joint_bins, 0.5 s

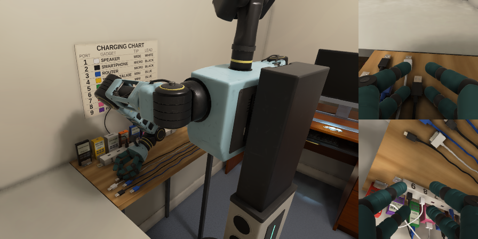R joints 101 73 -111 136 75 -58 -67, 405 -176 136, 30 28 -91, -69 72 0, 27, tips 19 -22 131, 19 22 131, -19 18 131, -19 -18 131. L joints 87 10 -139 93 94 -107 -83, 331 264 28, -23 89 -40, 97 24 -2, 17, tips 18 16 131, 19 -17 131, -19 -19 132, -19 17 131. Torso joints 691. Base. Camera -322 557 579, 68 -60 -42, -65 -76 5

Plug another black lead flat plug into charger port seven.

128 128 128 128 128 128 128 63 128 128 128 128 128 128 128 128 128 128 128 128 128 128 128 129 128 128 129 38 128 128 128 128 128 128 128 133 126 128 126 128 128 128 128 128
